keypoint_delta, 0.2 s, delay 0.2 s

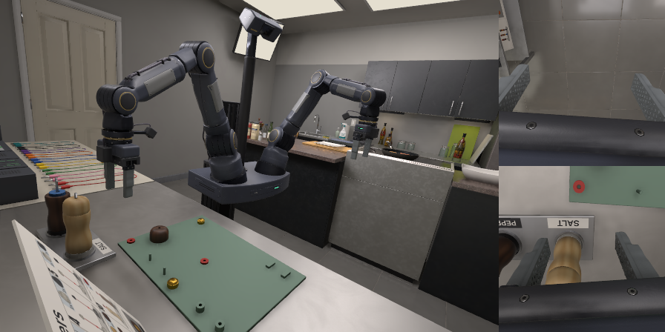R -313 250 603, 0 100 -1, 84 0 -54, 70. L 462 152 964, 0 100 0, 71 0 71, 110. Base. Camera 1291, 3 25 97, 99 -11 0

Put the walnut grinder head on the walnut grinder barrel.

R562562541502500503502501503 L500500500500500500500500500 B500500500
